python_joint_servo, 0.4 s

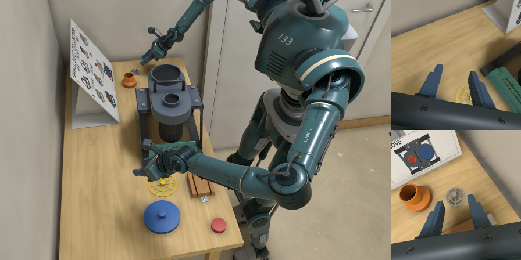R joints 70 74 -125 78 -27 -14 -42, 459 -579 74, 68 -19 -71, -27 -96 0, 40. L joints 70 51 -95 97 -113 25 9, 550 153 186, 51 -51 -69, -71 -71 0, 45. Torso joints 494. Base. Camera 598 860 1084, -20 -67 -72, -97 22 6
right.servo_j([1.215, 1.296, -2.179, 1.354, -0.469, -0.246, -0.738])
right.gripper.move(0.040)
left.servo_j([1.214, 0.898, -1.665, 1.696, -1.969, 0.433, 0.159])
left.gripper.move(0.045)
torso.move(0.494)
base.move(0.000, 0.000, 0.000)

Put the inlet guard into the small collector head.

right.servo_j([1.155, 1.235, -2.132, 1.267, -0.505, -0.224, -0.682])
